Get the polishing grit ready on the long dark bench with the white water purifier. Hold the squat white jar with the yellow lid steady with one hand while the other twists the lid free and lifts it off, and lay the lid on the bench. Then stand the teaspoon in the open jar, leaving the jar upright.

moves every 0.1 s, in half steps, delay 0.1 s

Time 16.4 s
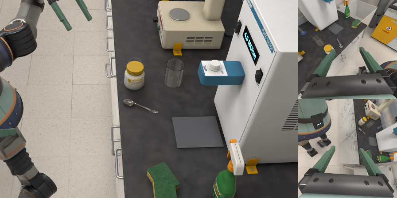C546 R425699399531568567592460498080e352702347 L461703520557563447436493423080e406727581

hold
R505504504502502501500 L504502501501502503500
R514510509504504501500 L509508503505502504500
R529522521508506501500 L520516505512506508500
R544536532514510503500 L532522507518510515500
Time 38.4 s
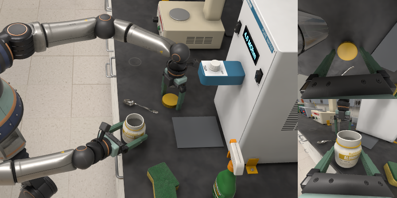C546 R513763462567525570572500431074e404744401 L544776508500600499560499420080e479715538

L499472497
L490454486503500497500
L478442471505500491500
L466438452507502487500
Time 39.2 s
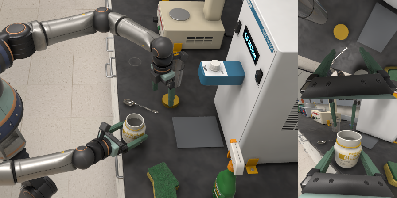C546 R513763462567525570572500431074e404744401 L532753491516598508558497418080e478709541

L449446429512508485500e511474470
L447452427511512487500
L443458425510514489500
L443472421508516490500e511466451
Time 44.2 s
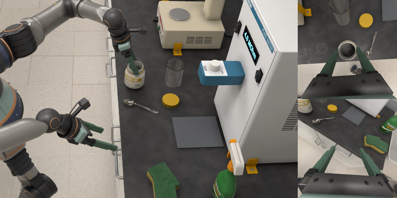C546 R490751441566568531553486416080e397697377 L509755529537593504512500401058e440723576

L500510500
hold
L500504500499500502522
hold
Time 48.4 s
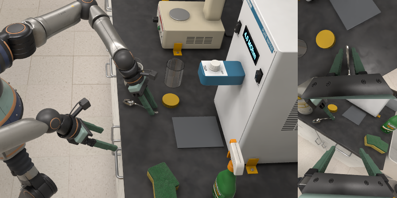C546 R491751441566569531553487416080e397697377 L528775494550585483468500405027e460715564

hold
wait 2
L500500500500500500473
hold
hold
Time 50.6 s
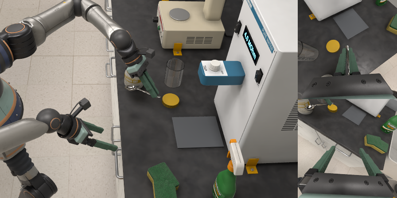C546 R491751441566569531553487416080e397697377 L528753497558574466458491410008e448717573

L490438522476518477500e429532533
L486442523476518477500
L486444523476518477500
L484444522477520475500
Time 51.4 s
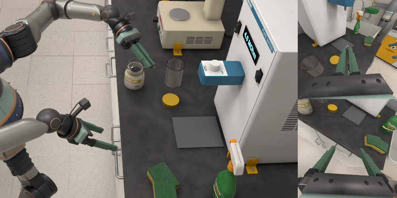C546 R491751441566569531553487416080e397697377 L521729508563532429431483430008e422734579

L479466522479522474500
L479470522481522474500
L481474525481522474500
L481480525481522474500
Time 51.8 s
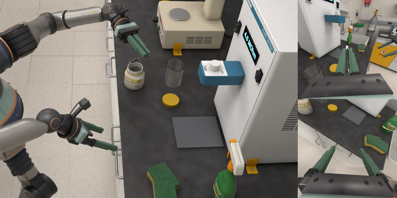C546 R491751441566569531553487416080e397697377 L516722513555509417418488444008e420748574

L483486524481522474500
L486490523481522474500
L489498519485520478500
L490508516487516483500
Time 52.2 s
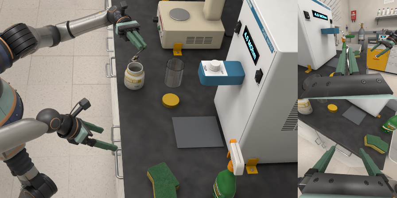C546 R491751441566569531553487416080e397697377 L513720518541488410409497459008e424757568

L494512511493510489500e505508491
L497512503498504495500e497496501
L498508499e496496505
hold
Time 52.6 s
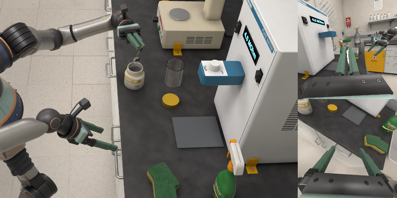C546 R491752441566569531553487416080e397697377 L512722520536483408407500464008e424757567

L502500501
hold
L500502500
L499508502
L499520502
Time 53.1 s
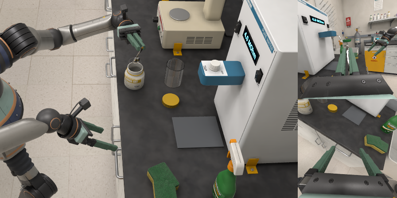C546 R491751441566569531553487416080e397697377 L513723520536483408407500463008e424758568

L499536504e490502499
L499550504e483498505
L498558506e482490510
L498560506e485496505
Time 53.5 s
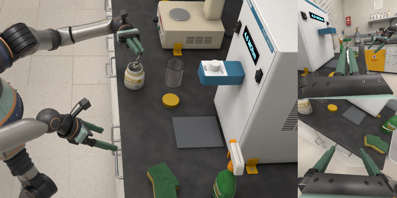C546 R491752441566569531553487416080e397697377 L512731520536483408407500464008e421757568

L496556505e491506497
L498552506e492504497
L499542504e497498503
L499530502e497496503
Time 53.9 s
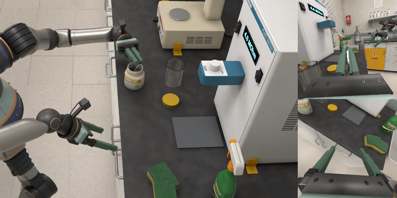C546 R491751441566569531553487416080e397697377 L512743522536483408407500463008e419758568

L499516502e499498502
L500510500
hold
L500502500498500499516
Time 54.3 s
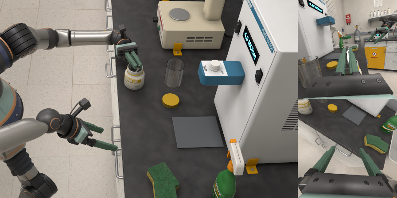C546 R491751441566569531553487416080e397697377 L512747522536483408407500464008e419758568

hold
hold
hold
hold
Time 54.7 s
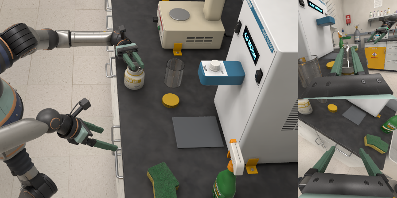C546 R491751441566569531553487416080e397697377 L512747522536482408407500464024e419758568

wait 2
L497496508
L494494517502500501503
L484490526506500502500
L476486532509500503503
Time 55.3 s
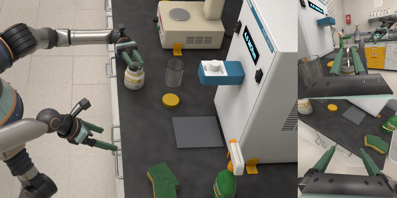C546 R491751441566569531553487416080e397697377 L510746525536484408407500464027e417756569

L470484530516500508500
L465482526524500510505
L460480522530500511500
L461482520530500512504
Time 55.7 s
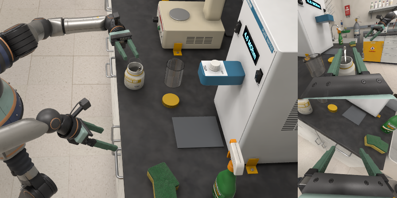C546 R491751441566569531553487416080e397697377 L503742531537503407407500463035e410747575

L462484518530502512500
L464484517526502509500
L474488514521500507500
L484492509513500505500
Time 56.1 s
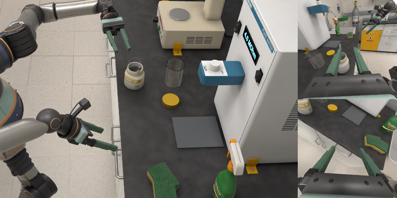C546 R491751441566569531553487416080e397697377 L495739535536523410407500463039e404737579

L492496506
hold
hold
hold
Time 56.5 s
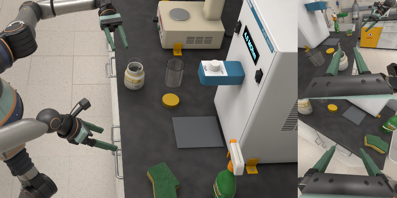C546 R491751441566569531553487416080e397697377 L494738536535526410407500464039e403736579

hold
hold
hold
hold
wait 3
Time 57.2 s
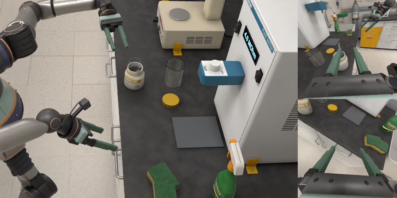C546 R491751441566569531553487416080e397697377 L494738536535526410407500464039e403736579

hold
hold
hold
hold
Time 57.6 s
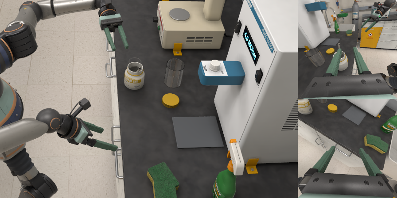C546 R491751441566569531553487416080e397697377 L494738536535526410407500464039e403736579

hold
hold
hold
hold
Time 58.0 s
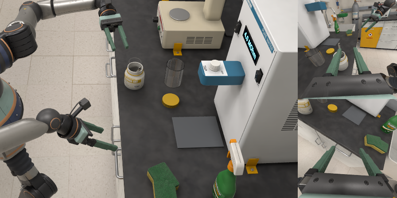C546 R491751441566569531553487416080e397697377 L494738536535526410407500464039e403736579

done
